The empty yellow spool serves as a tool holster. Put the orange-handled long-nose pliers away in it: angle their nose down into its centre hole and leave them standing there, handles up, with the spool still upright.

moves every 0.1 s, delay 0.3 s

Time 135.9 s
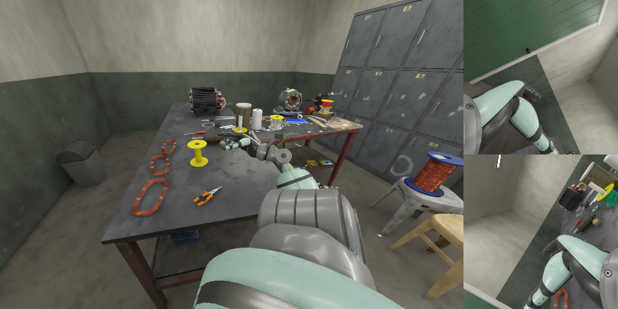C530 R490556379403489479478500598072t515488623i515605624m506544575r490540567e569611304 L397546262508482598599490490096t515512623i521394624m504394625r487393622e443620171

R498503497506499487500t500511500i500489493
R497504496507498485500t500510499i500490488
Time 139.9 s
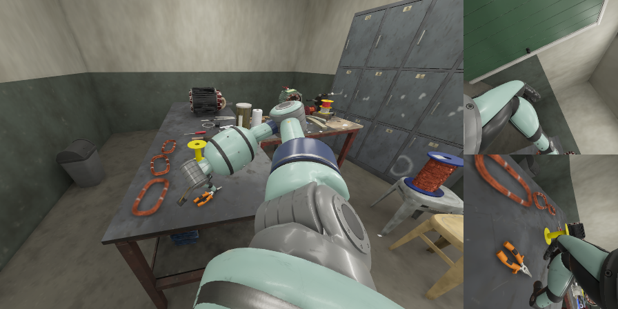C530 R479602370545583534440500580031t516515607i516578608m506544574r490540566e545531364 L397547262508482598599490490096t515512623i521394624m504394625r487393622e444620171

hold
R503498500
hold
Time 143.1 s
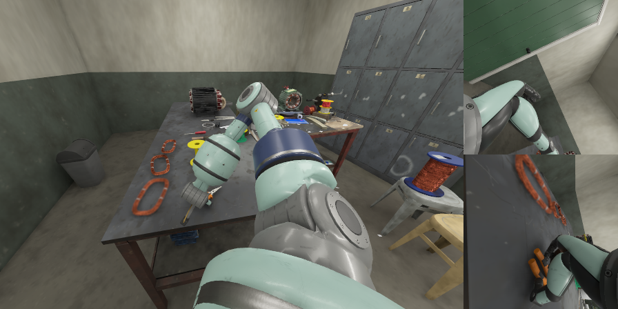C530 R472621369539583540428500570023t516521607i517573607m506544571r490541563e520520364 L397546262508482598599490490096t515512623i521394624m504394625r487393622e443620171

R497453515496506512500t500512496i502488496m500500497r500500497
R496450520495507514500t500515495i502485495m500500497r500501497
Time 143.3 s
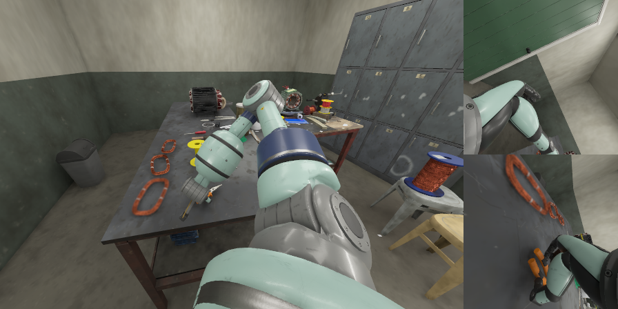C530 R472616369536585538430498571023t517521607i517573607m506544568r490541561e525518364 L397546262508482598599490490096t515512623i521394624m504394625r487393622e443620171

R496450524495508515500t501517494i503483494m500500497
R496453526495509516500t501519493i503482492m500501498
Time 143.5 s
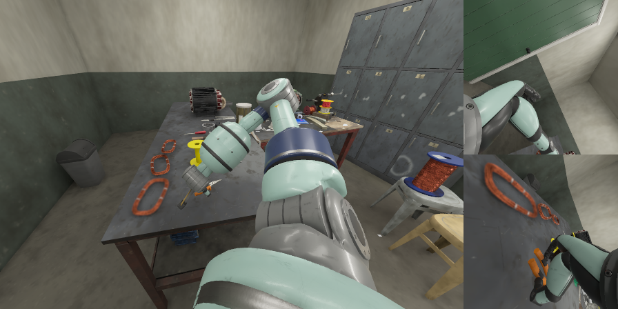C530 R471610371532588535432495573023t517521607i517573607m506544567r490541559e534517363 L397546262508482598599490490096t515512623i521394624m504394625r487393622e443620171

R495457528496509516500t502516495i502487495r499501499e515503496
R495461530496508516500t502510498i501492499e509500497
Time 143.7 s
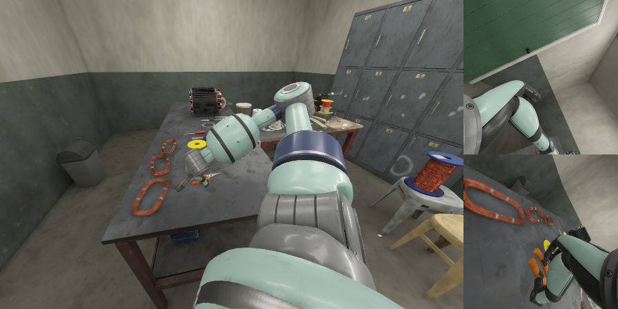C530 R468600374524592530436492576023t517521607i517573607m506544565r490541558e546519362 L397546262508482598599490490096t515512623i521394624m504394625r487393622e443620171

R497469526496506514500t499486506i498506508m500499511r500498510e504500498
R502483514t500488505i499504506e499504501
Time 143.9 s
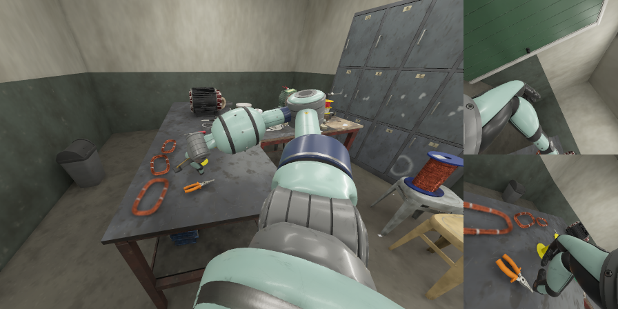C530 R465589381513596523444488582000t518538601i520556601m506545563r490542557e554522360 L397546262508482598599490490096t515512623i521394624m504394625r487393622e443620171

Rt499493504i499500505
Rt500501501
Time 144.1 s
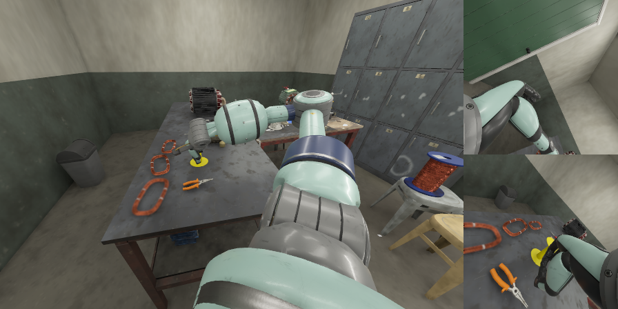C530 R462584385505598520448485584000t518541601i520554601m506545563r490542556e557523359 L397546262508482598599490490096t515512623i521394624m504394625r487393622e443620171

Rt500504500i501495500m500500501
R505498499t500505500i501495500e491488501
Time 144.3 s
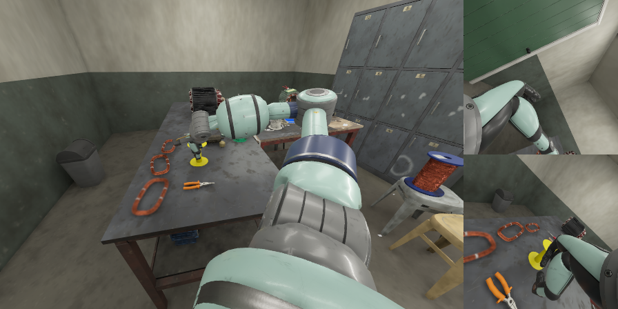C530 R461580389500598518452484586005t518530606i519558607m506543573r490540565e559521358 L397546262508482598599490490096t515512623i521394624m504394625r487393622e443620171

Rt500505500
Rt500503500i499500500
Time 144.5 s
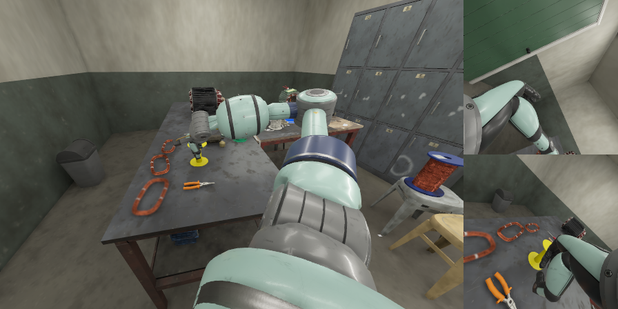C530 R461580389500598518452484586002t518532607i519555608m506544574r490540566e559522358 L397546262508482598599490490096t515512623i521394624m504394625r487393622e443620171

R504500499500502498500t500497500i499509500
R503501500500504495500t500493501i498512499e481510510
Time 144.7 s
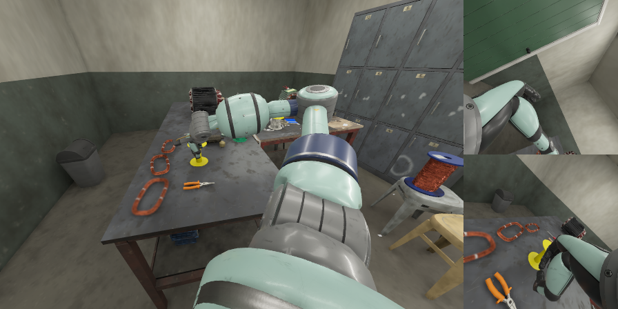C530 R461580389500598518452484586000t518534607i519553608m506543574r490540566e558519357 L397546262508483598599490490096t515512623i521394624m504394625r487393622e443620171

R499505499499505493500t500490500i499513499e470501511
R496509498499507492500t499490501i498512500
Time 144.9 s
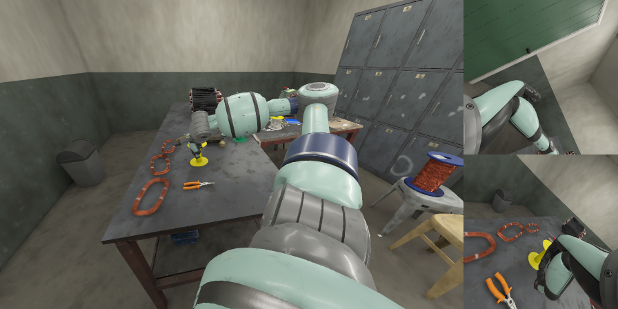C530 R461579389500598518451484586000t518537607i519552608m506543574r490540566e558518357 L397546262508482598599490490096t515512623i521394624m504394625r487393622e443620171

R493512496500508491500t499490500i499511500
R492516495500509489500t498489500i499511500
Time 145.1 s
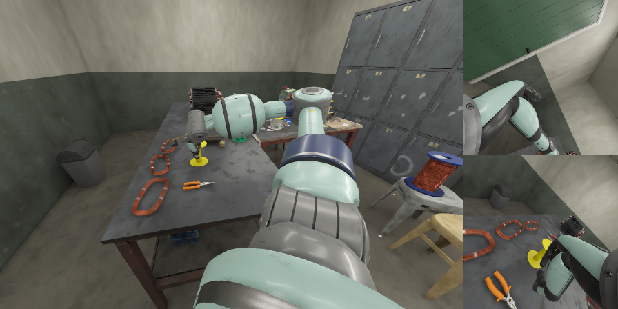C530 R461580389505598518454486588005t518532607i518561608m506543574r490540566e556520359 L397546262508482598599490490096t515512623i521394624m504394625r487393622e443620171

R493523496499510488500t499491500i499508500
R494529497499510488500 L501499500
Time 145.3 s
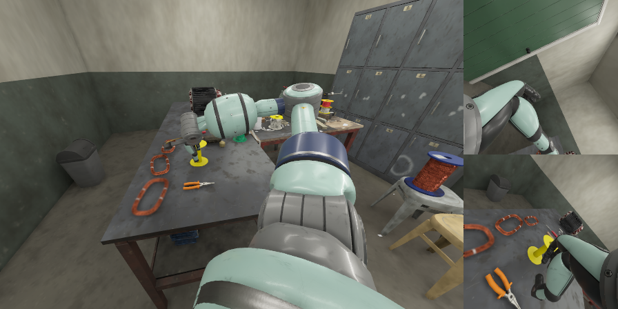C530 R460583389513598517459490590015t517526607i517569608m506543574r490540566e550518360 L397546262508483598599490491096t515512623i521394624m504394625r487393622e443620171

R496532498499510489500
R496532497500509490500
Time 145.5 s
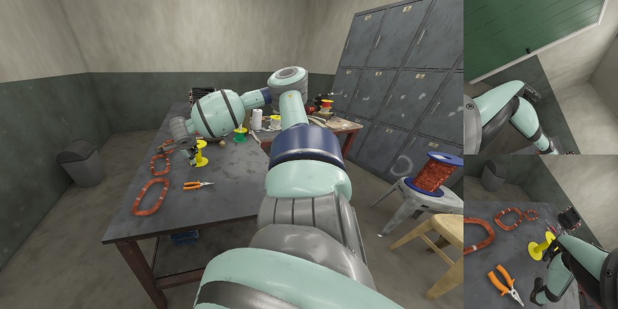C530 R459587389522596516464493593026t516519607i517576608m506543574r490540566e539510360 L397546262508482598599490491096t515512623i521394624m504394625r487393622e443620171

R497528497500507492500
R498524498500506494500
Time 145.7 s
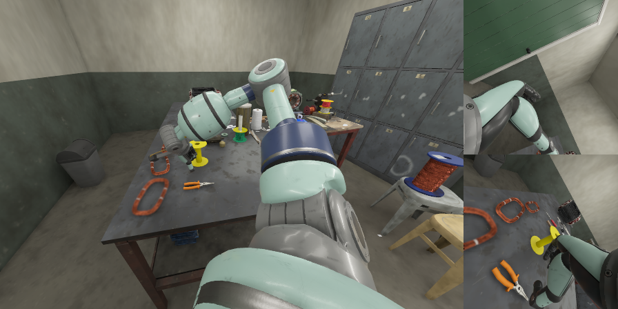C530 R458591388530594513470496595030t516516607i516578608m506543574r490540566e527506360 L397546262508482598599490491096t515512623i521394624m504394625r487393622e443620171

R499515499500504496500
hold
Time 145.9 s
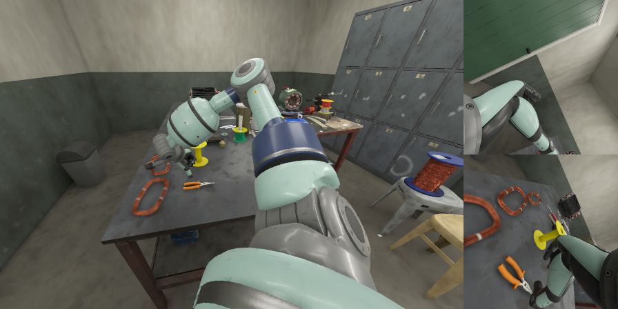C530 R458598388538592511476498597030t516515607i516578608m506543574r490540566e516506359 L397546262508483598599490491096t515512623i521394624m504394625r487393622e443620171

hold
hold
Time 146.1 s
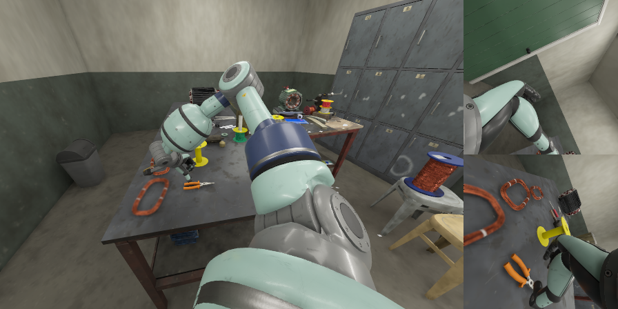C530 R457605387544589509482500598030t516515607i516578608m506543574r490540566e509508359 L397546262508482598599490491096t515512623i521394624m504394625r487393622e443620171

R503499500
hold
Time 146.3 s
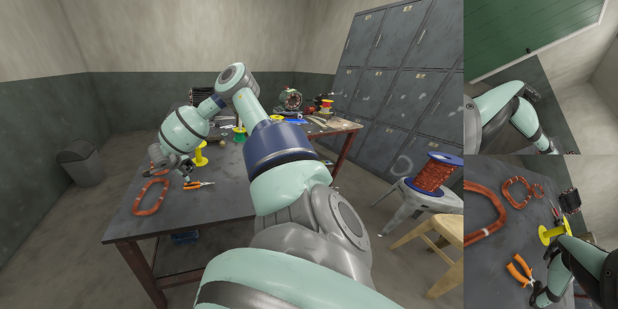C530 R457605387545589508482500598030t516515607i516578608m506543574r490540566e506508358 L397546262508482598599490490096t515512623i521394624m504394625r487393622e443620171

hold
R502499500
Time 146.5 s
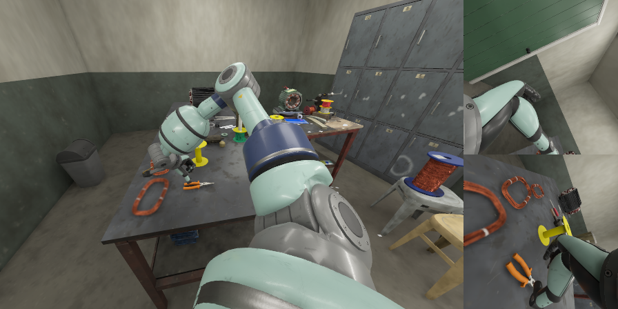C530 R457605387545589508482500598030t516515607i516578608m506543574r490540566e506508359 L397546262508482598599490490096t515512623i521394624m504394625r487393622e443620171

hold
hold
R502500500e490508500
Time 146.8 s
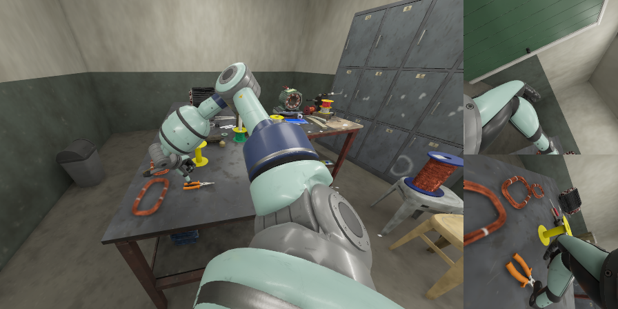C530 R457605387545589508482500598030t516515607i516578608m506543574r490540566e507508358 L397546262508482598599490490096t515512623i521394624m504394625r487393622e443620171

R502507501500500497500e484512500
R503517502501500495500
R502525502502500493500
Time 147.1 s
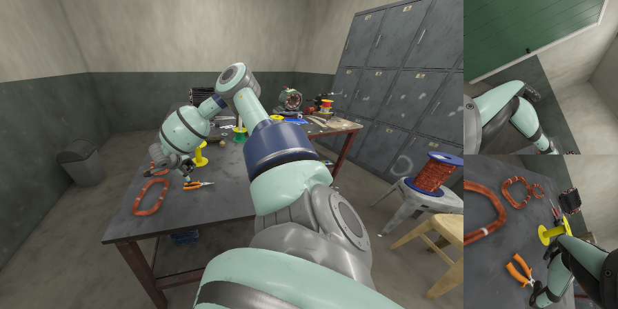C530 R457605388545589508482500598030t516515607i516578608m506543574r490540566e507508359 L397546262508482598599490490096t515512623i521394624m504394625r487393622e443620171

R502529502502501492500
R501526501
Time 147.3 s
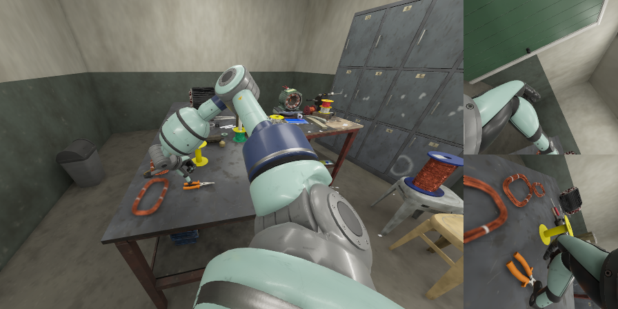C530 R457606388546588508482500598030t516515607i516578608m506543574r490540566e506510359 L397546262508482598599490490096t515512623i521394624m504394625r487393622e443620171

R501520499500500498500
R502512499
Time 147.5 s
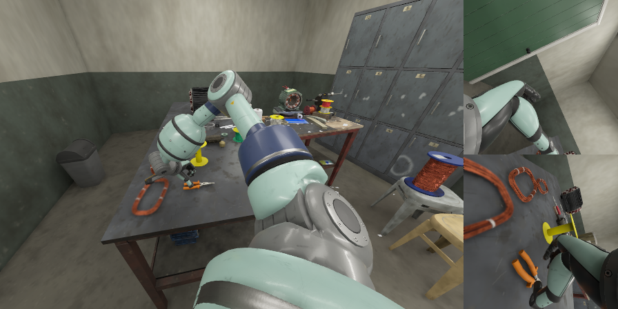C530 R458613389552585510482500598030t516515607i516578608m506543574r490540566e501512359 L397546262508482598599490490096t515512623i521394624m504394625r487393622e443620171

R502507499e483508495
R501503500e485505495
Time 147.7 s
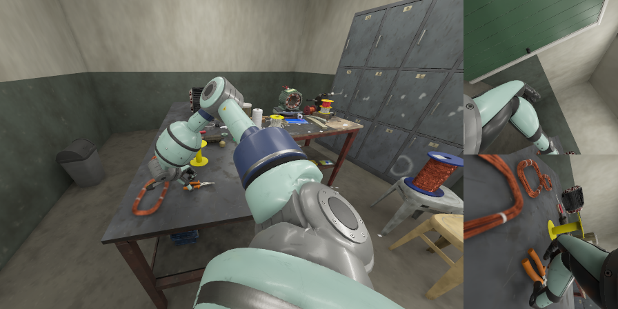C530 R458619389555583510483500599030t516515607i516578608m506543574r490540566e496516358 L397546262508483598599489491096t515512623i521394624m504394625r487393622e443620171

Rt501500500e487506496
hold
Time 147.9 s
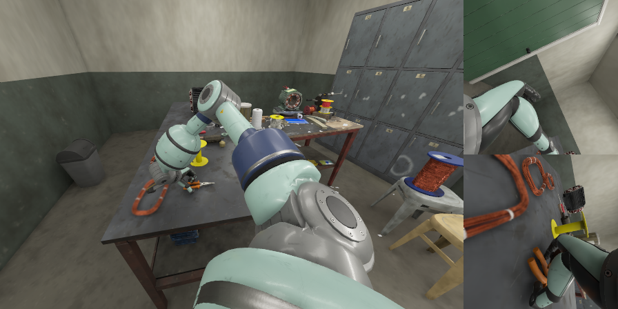C530 R458621389555583510483500598030t516515607i516578608m506543574r490540566e494518358 L397546262508482598599490490096t515512623i521394624m504394625r487393622e443620171

Rt502500500
Rt502501500i500498500
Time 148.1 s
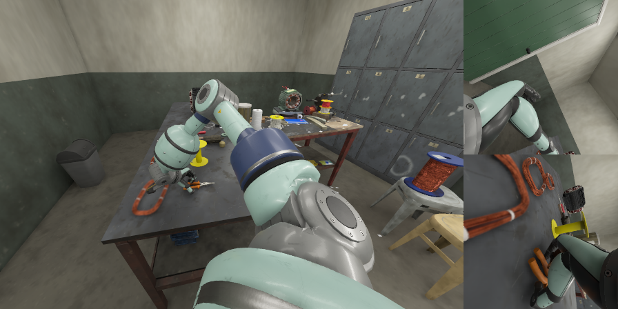C530 R458621389555583510483500598030t514516607i516578608m506543574r490540566e492517357 L397546262508482598599490490096t515512623i521394624m504394625r487393622e443620171

Rt502504499i501495500
hold
Rt502505500i501495500
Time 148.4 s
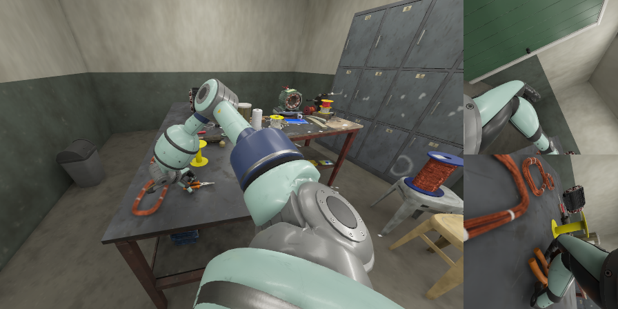C530 R458621389555583510483500598030t514516607i516578608m506543574r490540566e492517357 L397546262508482598599490490096t515512623i521394624m504394625r487393622e443620171

R503502499t501501500i501495500
Rt501499500
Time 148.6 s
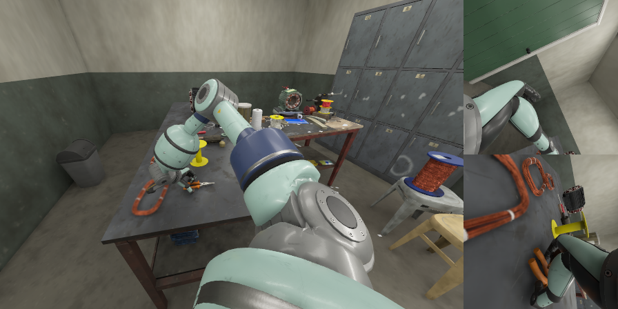C530 R458621389555583510483500598027t515518606i516577607m506543574r490540566e492517357 L397546262508482598599490490096t515512623i521394624m504394625r487393622e443620171

Rt501502499
Rt501511498i501490497m500500497r500500498
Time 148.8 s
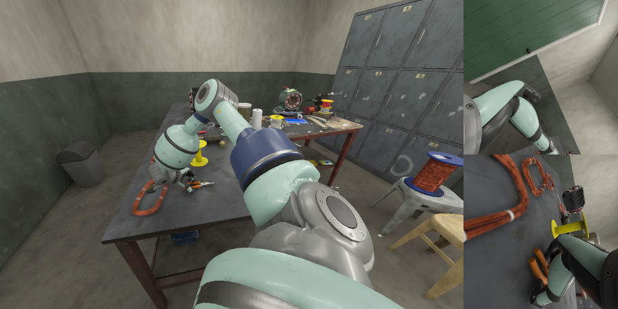C530 R458621389555583510483500598025t516519606i516575607m506543574r490540566e492517357 L397546262508482598599490490096t515512623i521394624m504394625r487393622e443620171

Rt502518495i503483493r500500497
Rt502519495i503482493m500500497r500500497
R502500499t502519495i503481493m500500497r500500497
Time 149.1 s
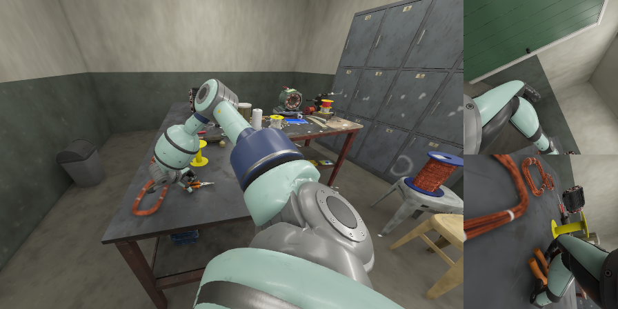C530 R458621389555583510483500598025t516519606i516574607m506543574r490540566e492517357 L397546262508482598599490490096t515512623i521394624m504394625r487393622e443620171

R502495500500500501500t502519494m500500497r500500497
R503487500500500503500m500500497r500500497
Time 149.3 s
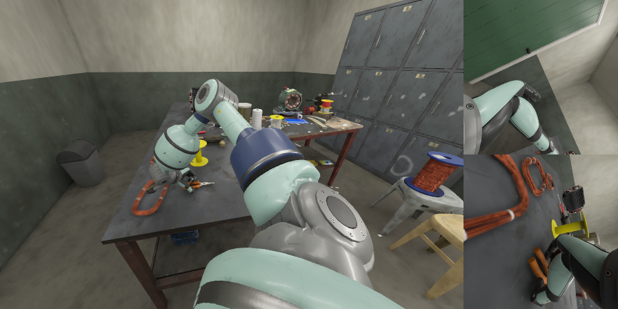C530 R458621389555583510483500598022t516521606i517574607m506544572r490540564e492517357 L397546262508482598599490490096t515512623i521394624m504394625r487393622e443620171

R502473502500501506500t502517494i503483493m500500497r500500497
R501462505500501509500t501513496i502487496m500500497r500501497
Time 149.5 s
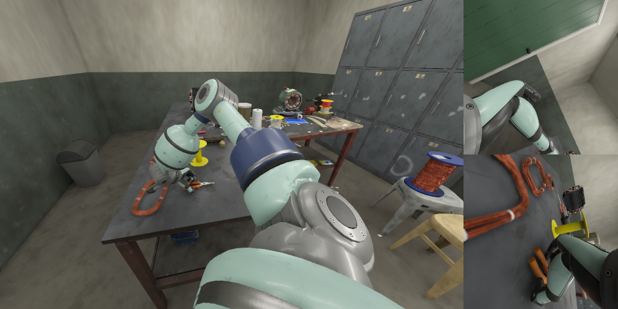C530 R458621389555583510483500598022t516521606i517574607m506544570r490540563e492517357 L397546262508482598599490490096t515512623i521394624m504394625r487393622e443620171

R500453509500502512500t500509497i501491497m500500497r500501497
R500448513500503515500t501511496i502489496m500500497e535486504
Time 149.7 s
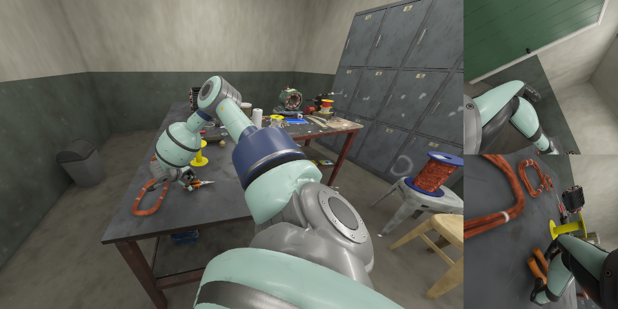C530 R458618389552585509483500598022t516521607i517573607m506544568r490540560e494515357 L397546262508483598599490490096t515512623i521394624m504394625r487393622e443620171

R499447517499503517500t501513495i502487495r500501498
R499450519499503517500t501516495i503485494m500501498
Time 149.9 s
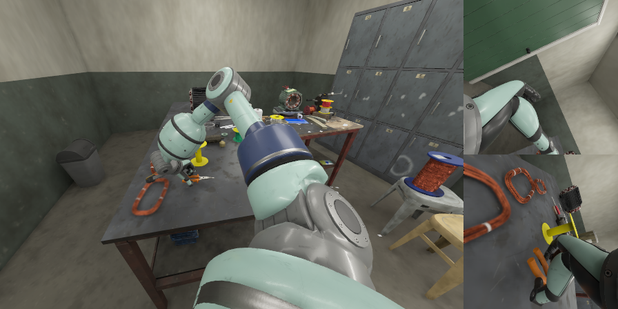C530 R457610391546588509484498599022t517521607i517573607m506544566r490541558e500511358 L397546262508482598599490490096t515512623i521394624m504394625r487393622e443620171

R499454522500503517500t501518494i503483493r500502499
R498458523500503518500t501520493i503481492
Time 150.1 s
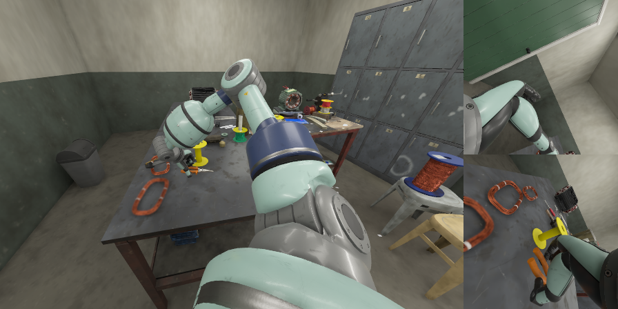C530 R456599393535593508486497599022t517521607i517573607m506544564r490541557e510506359 L397546262508482598599490490096t515512623i521394624m504394625r487393622e443620171

R498462525500503518500
R499466525500502518500
